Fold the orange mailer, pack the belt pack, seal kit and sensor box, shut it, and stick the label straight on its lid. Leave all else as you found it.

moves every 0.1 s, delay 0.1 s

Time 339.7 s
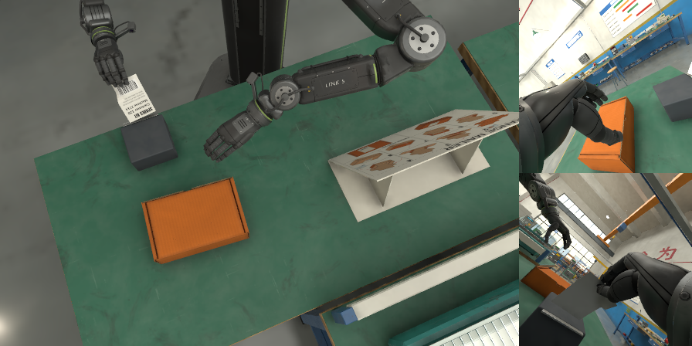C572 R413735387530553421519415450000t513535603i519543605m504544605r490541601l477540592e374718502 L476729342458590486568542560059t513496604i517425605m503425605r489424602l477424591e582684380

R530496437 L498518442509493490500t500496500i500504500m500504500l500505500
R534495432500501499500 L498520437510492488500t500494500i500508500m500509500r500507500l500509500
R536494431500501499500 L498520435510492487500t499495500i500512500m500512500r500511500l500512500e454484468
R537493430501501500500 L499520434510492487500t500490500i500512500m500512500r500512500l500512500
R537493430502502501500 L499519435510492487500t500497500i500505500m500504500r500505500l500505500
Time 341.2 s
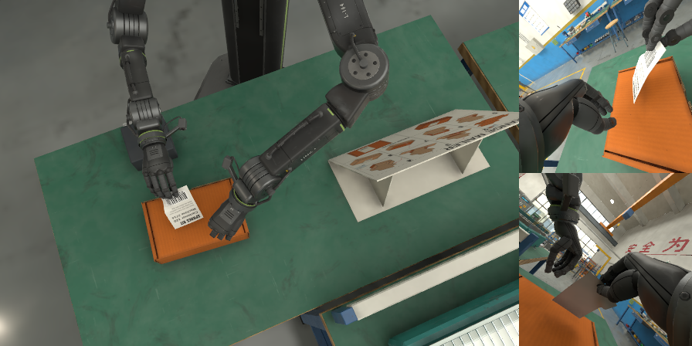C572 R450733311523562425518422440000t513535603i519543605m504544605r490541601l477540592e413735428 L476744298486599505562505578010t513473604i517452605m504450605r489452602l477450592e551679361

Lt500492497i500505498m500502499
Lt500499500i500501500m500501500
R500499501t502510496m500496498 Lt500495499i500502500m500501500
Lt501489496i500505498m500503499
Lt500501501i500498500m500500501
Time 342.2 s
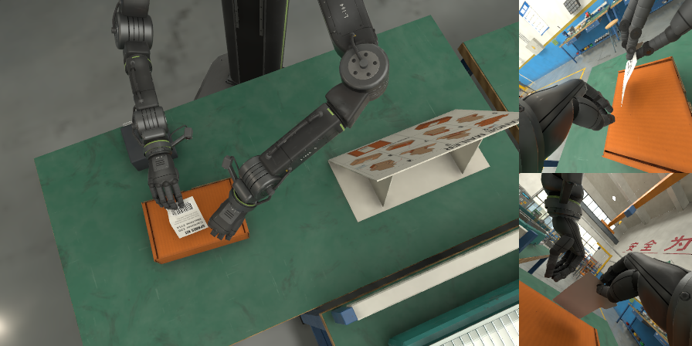C572 R453732306522564426518423439000t514535603i519543605m504544605r490541601l477540592e416732423 L476744299486599504562505578003t513468604i517452606m504452605r489452602l477450592e551679361

hold
R501502495499502502500
R503505490499505504500e517495492
R505508486498506506500e523494489
R505510487498506506500e523494490
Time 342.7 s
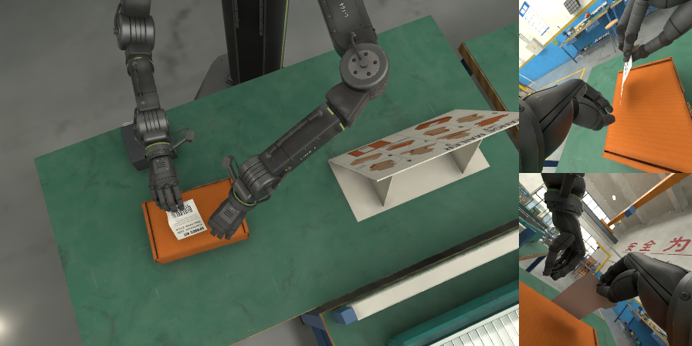C572 R453733304518564425518423439000t514535603i519543605m504544605r490541601l477540592e418732423 L476744299486599504562505578004t513468604i517452606m504452605r489452602l477450592e552679361

R503513496e515500497
R500515506e505505505
R496517515e497510512
R494518519e492512515
R494520521e492512516
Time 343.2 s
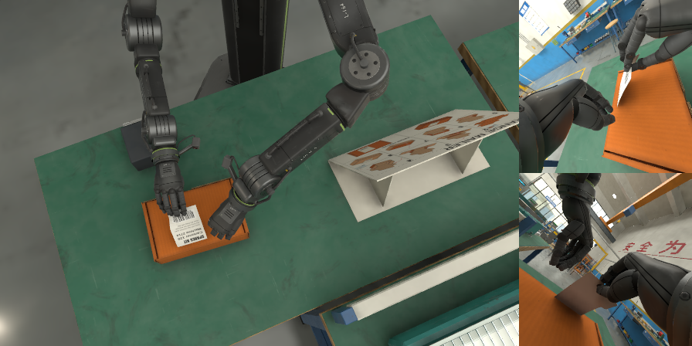C572 R454738303513563424519423439000t514535603i519543605m504544605r490541601l477540592e423733423 L476744299486599505562505578004t513468604i517452606m504452605r489452602l477450592e552679361

R495522520e494512517
R495523518e497511516
R496524516e500510514 L497500501
R496525514e502508512 L486504501
R496524512e504507510 L471510501
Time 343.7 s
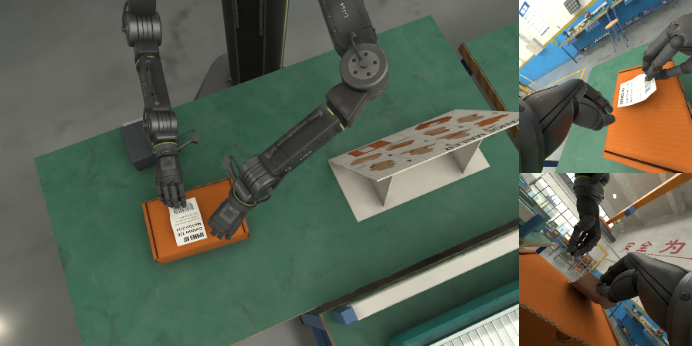C572 R452747310512563424519423439000t514535603i519543605m504544605r490541601l477540592e421738430 L476744299486599504562505578004t513468604i517452606m504452605r489452602l477450592e551679361

R497518509e503504506 L457516500
Re502502503 L450521500
L454523499
Ri498490496 L465525499
L478524499
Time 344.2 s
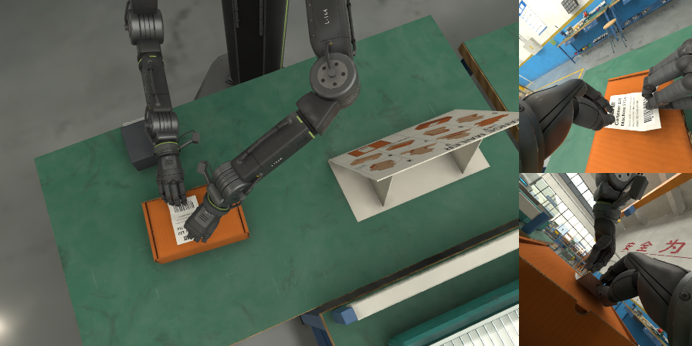C572 R451753313512563424519423439000t514535604i519543605m504544605r490542601l477540592e422740433 L460751298486599505562505578004t513468604i517452606m504452605r489452602l477450592e538683358

L489522500
hold
L499508501
L501504498
L502503494
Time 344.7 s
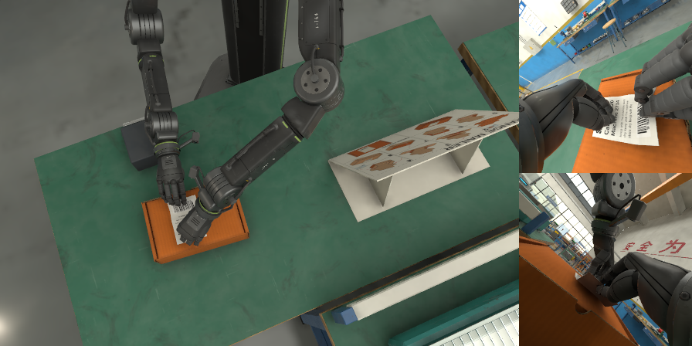C572 R451753313512563424519423439000t514535604i518543605m504544605r490542601l477540592e422740433 L456757297486599504562506578003t513468604i517452606m504454604r490452602l477450592e530688359

L504503490
L504502490t499501500m499497502
L502502498t498501500
L499501507t497501500m499496502
L497501516e505491498
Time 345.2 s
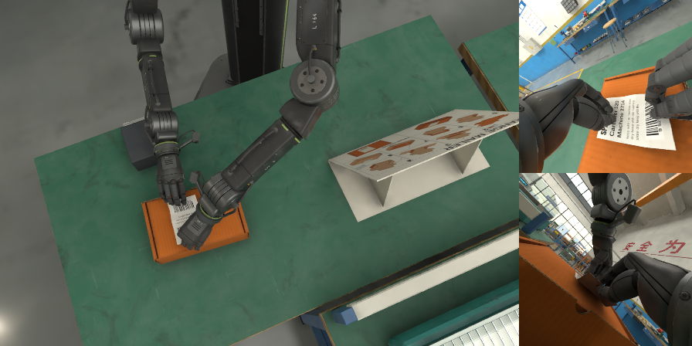C572 R451753313512563424519423439000t514534604i518543605m504544605r490541601l477540592e422740433 L457757294486599504562506578003t514469604i517452606m503455604r490452602l477450592e529690359

L495502521t497501501m500495503
L495503522t499501500
L495504521
L497505516t502501500
L498505511t502502501
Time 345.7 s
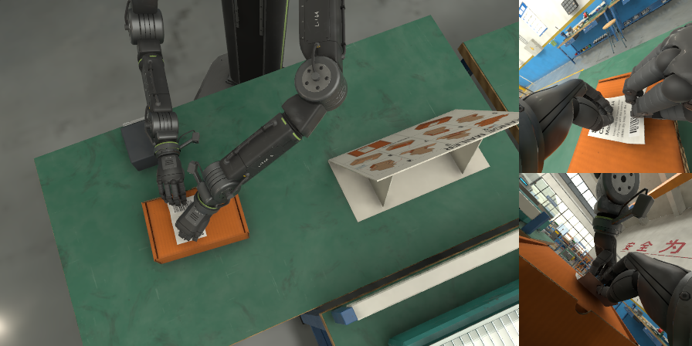C572 R451753313512563424519423439000t514534604i518542605m504543605r490542601l477540592e422740433 L455757300486599504562506578003t511467604i517452606m503451605r490452602l477450592e531686358

hold
Lt502503501
Lm501498501
hold
Rt500508497i499493497m500498499 Lt501503501m500499502
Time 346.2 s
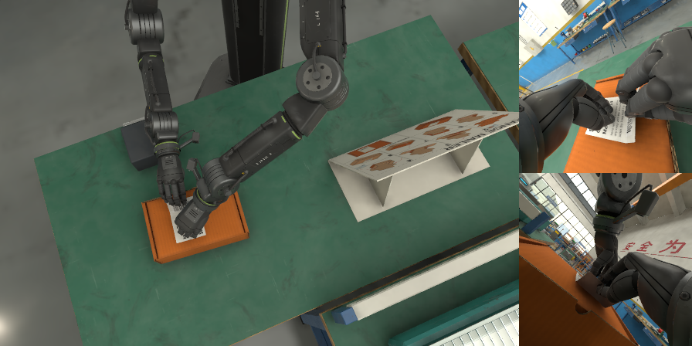C572 R451753313512563424519423439000t514534604i518542605m504543605r490542602l477540592e422740433 L455757302485599504562506578003t512468604i517452606m503452605r490452602l477450592e532686358

Rt500503499i499498499m500499500r500499500 Lt501504501
Rt500499500i500501500m500501500r500501500l500501500
Rt500499500i500501500m500502500l500502500
Rt500498500i500502500m500502500r500502500l500503500
Rt500498500i500503500m500503500r500503500l500503500
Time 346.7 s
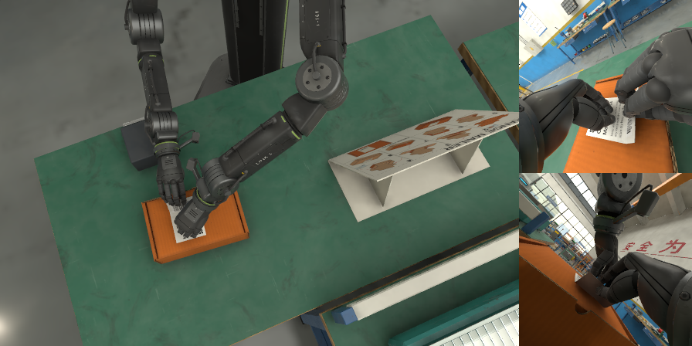C572 R451753313512563424519423439000t514533604i518543605m503544605r490543602l477541592e422739433 L454757302485599504562506578004t513469604i517452606m503453605r490452602l477450592e532686358

Rt500494500i500508500m500507500r500507500l500506500 Lm500497502
Rt499491500i500509500m500508500r500507500l500514500 Lt500502501
Rt498491500r500507500l500511500
Rt498493500 Lt499499500
R499500502t498493500i500503500m500503500r500505500l500504500
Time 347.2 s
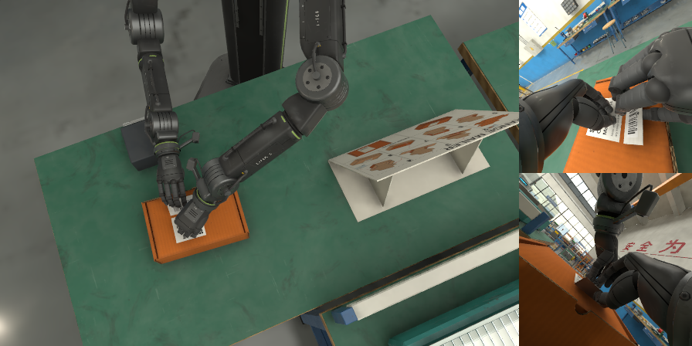C572 R451753313512563424519423439017t514523604i518552605m503553605r490551602l477554592e422740433 L454757302485599504562506578006t514471605i517452606m504453605r490452602l477450592e532686358

R497501508
R495501515t498497500 Lt499499499m500497502
R493500521
R492498524t498501500 Lt498498499
R493497524 Lm499494503
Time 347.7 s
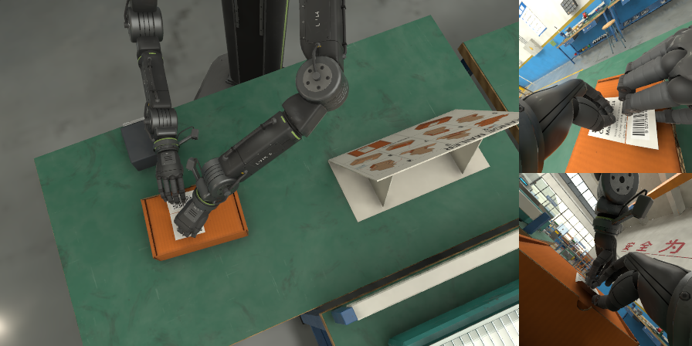C572 R450754317512563424519423439026t513518605i518555605m503556605r490556602l477558592e421741436 L454757302485599504562506578003t514469604i517452606m504455604r490452602l477450592e532686358

R494497522t499503500 Lm499493503
R496499515t501505500 Lm499493503
Lt500501500m499492503
hold
Lt501501501m499492504
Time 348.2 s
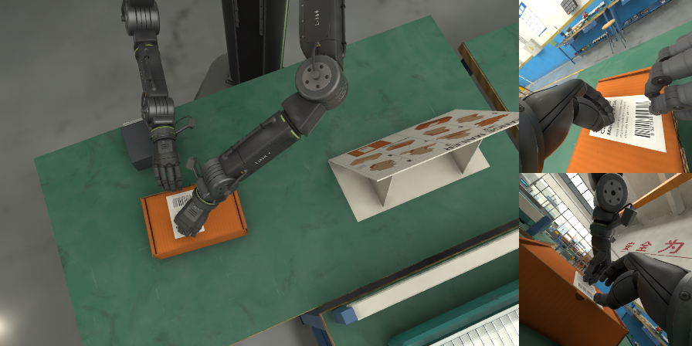C572 R448753324512563424519423439021t512522604i518555605m503556605r490556602l477558592e417744442 L454757302486599504562506578003t512468604i517452606m503454604r490452602l477450592e531686358

Lm499492504
Lm499491504r500499501
Lm500491504
hold
R500500499 Lt501502500m500491504
hold
R500500499
Lt500502501m499490505
hold
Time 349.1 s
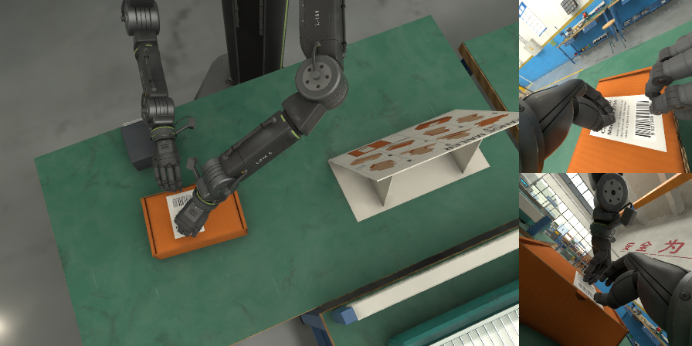C572 R448753323512563424519423439020t513523604i518555605m503556605r490556602l477558592e417744442 L454757302486599504562506578004t513469605i517452606m503453605r490452602l477450592e531686358

R500500500
Lm499489505
Lt500502500
R493495501t500494500i500506500m500506500r500506500l500506500 L500504504r499499500
R482486503 L498504511
R467474505 L496504518m500489505
R455465508t500492500i500507500m500507500r500507500l500507499e447484503 L494504524t500499500
R451462509t500496500i500504500m500504500r500504500l500504500e443480503 L492505527r501501500
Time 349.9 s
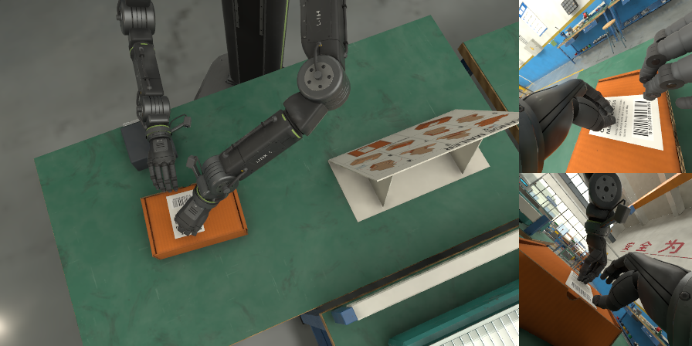C572 R444750324512563424519423439031t512518604i518561605m503561605r490562602l477563592e412743443 L454757304486599503562506578007t513471605i517452606m503450606r489451602l477450592e532685358

R454464509t500492500i500508500m500508500r500508500l500508500e448478503 L492505529
R466472506t500489500i500511500m500510500r500510500l500508500e462482502 L493505528m500497502
R479483504m500509500e477488501 L494506527m501499501
Rr500505500e489494500 L494506527m501502500
Rl500502499 L494506526m501504500
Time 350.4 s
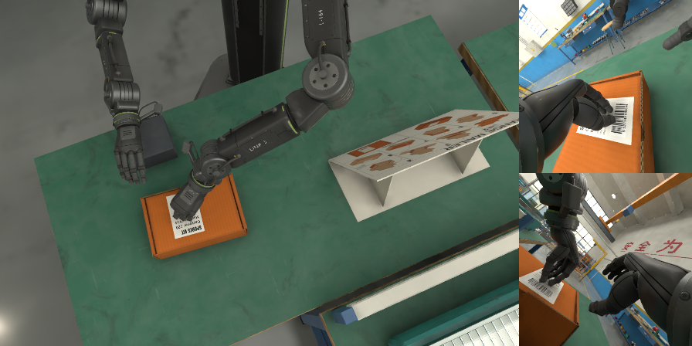C572 R428738326512564424519423439057t512505605i518574605m503574605r490574602l477575592e394736444 L451757313486599503562507578009t513470605i517452606m503444608r490452602l477450592e535685358

L494506526m500505500
L495506525m500505500
L496499521t500505500i500495500m500498500r500494500l500495500
L498487515m500495500e503491499
L507474512501499500500m500496499r500496500e512482499
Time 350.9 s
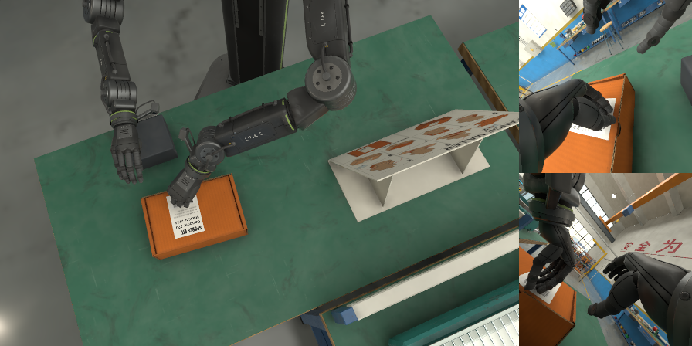C572 R427737326512563424519423439061t512503604i518576605m503575605r490576602l478574592e393735444 L449757321486599503562506578007t513470605i517451605m503450607r490451602l477449592e536687359

L521464514499497501500t500507500i500493500m500493499r500493500l500493500
L538462520498496502500t500503500i500497500m500498499r500497500l500497500
L552465526497494502500t500507500i500492500m500494500r500493500l500493500
L560469529497494503500t500503500i500497500m500499500r500498500l500498500
L563470531496493503500t500508500i500493500m500494500r500493500l500493500
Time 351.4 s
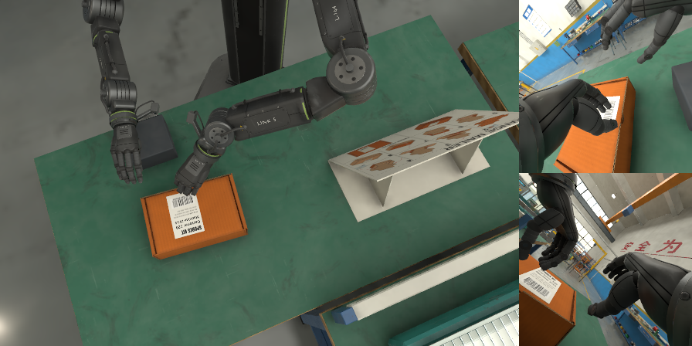C572 R427737326513563424519423439061t512503604i518576605m503575605r490576602l478574592e393735444 L457746327484599502559508580023t513478605i518443606m503442606r490442602l477441592e549681360

L564471532496493503500t500503500i500498500m500498500r500498500l500497500
L564472533496493502500t500507500i500493500m500493500r500493500l500493500
L560474531496493502500t500502500i500498500m500498500r500498500l500498500
L552477527497494502500t500507500i500493500m500493500r500493500l500495500
L539483520498495501500t500511500i500490500m500489500r500489500l500492500
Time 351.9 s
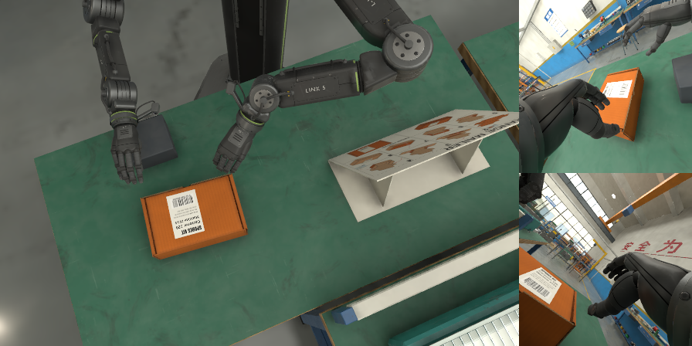C572 R427737326513563424519423439061t512503604i518576605m503575605r490576602l478574592e393735444 L479736337481598495552514584037t513485605i518436606m503436606r490435603l477433592e575678373

L523490512499497501500i500490500
L511495506m500494499
Ll500497499
hold
hold
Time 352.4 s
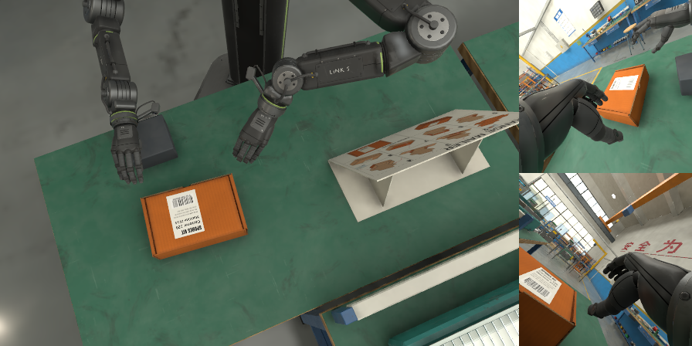C572 R427737326512563424519423439061t512503604i518576605m503575605r490576602l478574592e393735444 L491731343479597492547517587059t512496605i518425606m503425605r490424603l477425592e584677381

hold
L500499502
hold
R500499502
hold
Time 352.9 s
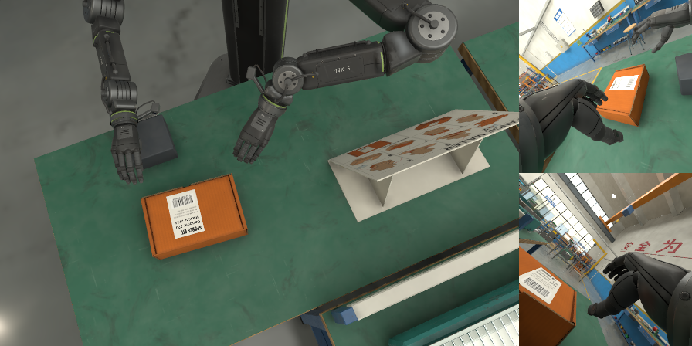C572 R427737326512563424519423439061t512503604i518576605m503575605r490576602l478574592e393735444 L491731343479597492547517587060t512497605i518424606m503424605r490424603l477422591e585677382

hold
R499499502
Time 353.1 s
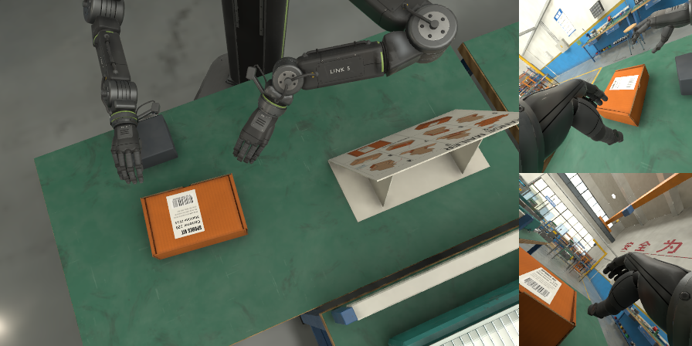C572 R427737326512563424519423439061t512503604i518576605m503575605r490576602l478574592e393735444 L491731343479597492547517587060t512497605i518424606m503424605r490424603l477422591e585677382

hold
hold
hold
hold
hold
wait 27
done
